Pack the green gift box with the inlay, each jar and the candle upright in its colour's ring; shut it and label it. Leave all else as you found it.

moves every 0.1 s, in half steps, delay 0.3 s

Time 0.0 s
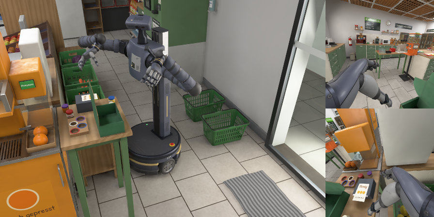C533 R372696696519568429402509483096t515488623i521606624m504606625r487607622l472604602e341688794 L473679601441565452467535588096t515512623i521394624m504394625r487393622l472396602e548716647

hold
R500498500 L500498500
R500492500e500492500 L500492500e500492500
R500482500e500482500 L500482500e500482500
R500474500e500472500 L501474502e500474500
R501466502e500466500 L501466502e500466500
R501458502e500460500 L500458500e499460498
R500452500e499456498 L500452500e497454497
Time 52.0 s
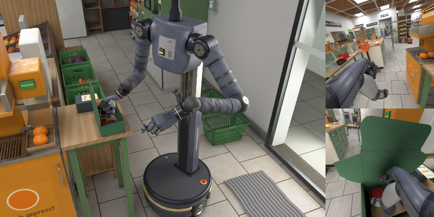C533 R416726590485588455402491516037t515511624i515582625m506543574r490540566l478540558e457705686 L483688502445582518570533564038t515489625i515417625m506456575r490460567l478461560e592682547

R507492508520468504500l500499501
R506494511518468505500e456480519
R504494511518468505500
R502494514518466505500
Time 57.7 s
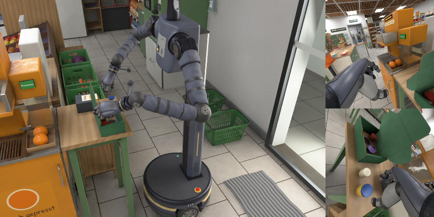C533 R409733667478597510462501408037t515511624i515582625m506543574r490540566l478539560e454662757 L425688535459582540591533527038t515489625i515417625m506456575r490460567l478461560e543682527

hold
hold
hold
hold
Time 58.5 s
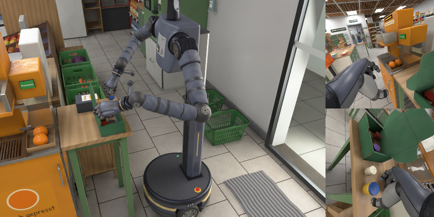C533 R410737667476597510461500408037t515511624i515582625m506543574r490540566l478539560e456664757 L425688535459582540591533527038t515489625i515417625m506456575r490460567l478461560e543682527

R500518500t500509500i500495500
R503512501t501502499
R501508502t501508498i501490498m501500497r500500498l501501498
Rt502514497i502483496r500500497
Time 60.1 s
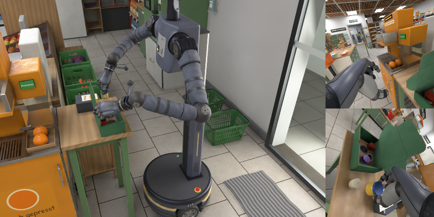C533 R403720649475597505479500402023t515520624i515572625m506543565r490541557l478541553e442668744 L425688535459582540591533527038t515489625i515417625m506456575r490460567l478461560e543682527

R540488405500480500500m500501499r500502499
R543498408498482501500
R547510411498482501500
R546528415500482500500
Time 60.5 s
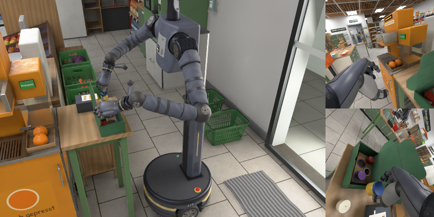C533 R409714626474597501495500400023t515520624i515572625m506545563r490542556l478542551e434675728 L425688535459582540591533527038t515489625i515417625m506456575r490460567l478461560e543682527

R542544423500482500500
R527562443498486501500
R515572463498492501500
R505562484500496500500
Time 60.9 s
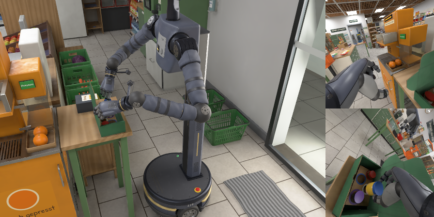C533 R418718610474597498507500400024t515520624i515572625m506545562r490543556l478542551e432682711 L425688535459582540591533527038t515489625i515417625m506456575r490460567l478461560e543682527

R501542497
R501520502
hold
R500500500
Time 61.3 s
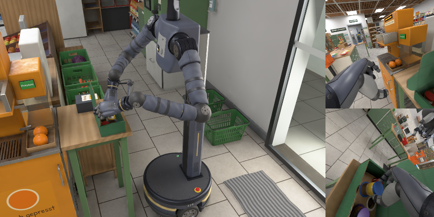C533 R420731602474597497513500401024t515520624i515572625m506545562r490543556l478542551e435686707 L425688535459582540591533527038t515489625i515417625m506456575r490460567l478461560e543682527

hold
hold
R500508500
R499520498
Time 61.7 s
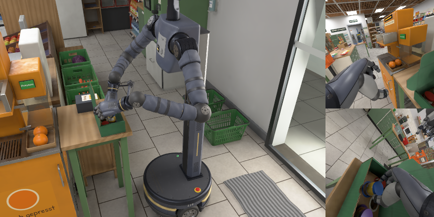C533 R421733603474597497513500401024t515520624i515572625m506545562r490543556l478542551e435686707 L425688535459582540591533527038t515489625i515417625m506456575r490460567l478461560e543682527

R499526498
R500526500
R502522499
R502514499
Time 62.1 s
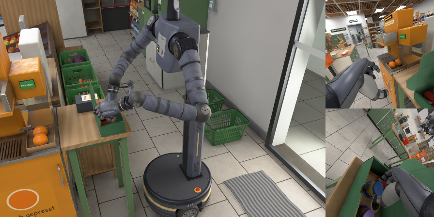C533 R420737602474597497513500401024t515520624i515572625m506545562r490543556l478542551e436687706 L425688535459582540591533527038t515489625i515417625m506456575r490460567l478461560e543682527

R500506500
hold
hold
R501500502t501513497i502487497
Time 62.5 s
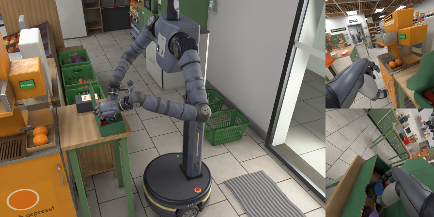C533 R420740602474597497513500401024t515520624i515572625m506545562r490543556l478542551e437688706 L425688535459582540591533527038t515489625i515417625m506456575r490460567l478461560e543682527

R501502502t500504499i500495499
R500500500t500499500i500501500
Rt500498500i500502500
R500498500t500497500i500503500
R500494500t500496500i500504500
R500478500t500492500i500508500m500499505r500498504l500498504
R499462503t500494500m500498507l500499503
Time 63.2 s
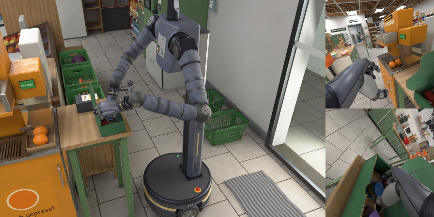C533 R420740602474597497513500401027t515518624i515575625m506545562r490543556l478542551e437688706 L425688535459582540591533527038t515489625i515417625m506456575r490460567l478461560e543682527

R496444512496502499500m500499508r500498507l501498505
R487436525492506501500m500500506r500500504l500500503
R475450546484516501500m500500505r500500504l500500503
R471472564477524501500l500500502
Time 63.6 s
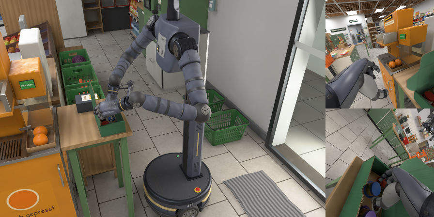C533 R420735603474597496513500401037t515511624i515582625m506543568r490541560l478541554e436686708 L425688535459582540591533527038t515489625i515417625m506456575r490460567l478461560e543682527

R474484569479528499500r500500502
R481482565482532497500l501500501
R484484560488536496500r500499501l501500501
R485488562496536493500r500499501
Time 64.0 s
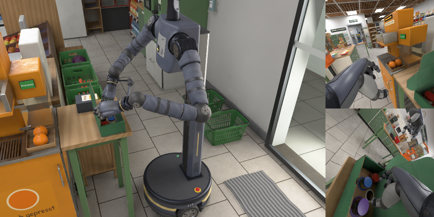C533 R415725613472595487500487401038t515510624i515583625m506543574r490541564l478540558e441684723 L425688535459582540591533527038t515489625i515417625m506456575r490460567l478461560e543682527

R485496564502536493500l500499501
R486506566506538494500
R488514567508538493500e528498527
R492520566513536494500
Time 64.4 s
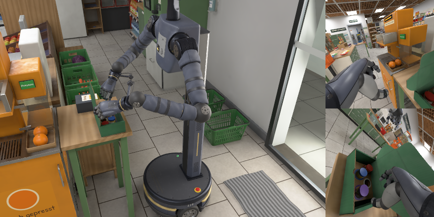C533 R412722626473596488474480405038t515510624i515583625m506543574r490540566l479540559e449684734 L425688535459582540591533527038t515489625i515417625m506456575r490460567l478461560e543682527

R499528561515534495500
R507536554517532494500
R512542542518528496500
R513548532516524497500
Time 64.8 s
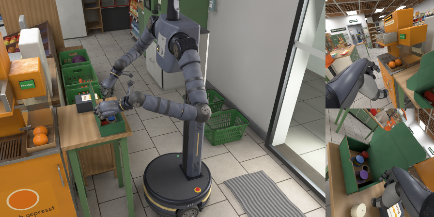C533 R410726641476597501449489415038t515510624i515583625m506543574r490540566l478539559e456685739 L425688535459582540591533527038t515489625i515417625m506456575r490460567l478461560e543682527

R510546518510514499500
R504538507
R501522502
hold
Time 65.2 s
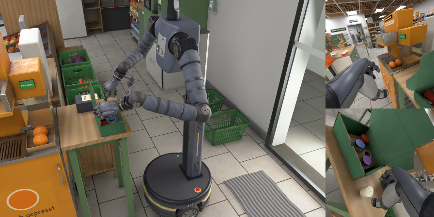C533 R412735650481597516433499426038t515510624i515583625m506543574r490540566l478539559e461688737 L425688535459582540591533527038t515489625i515417625m506456575r490460567l478461560e543682527

hold
hold
R499510498t500509500i500491500
R499518498t500512500i500488500
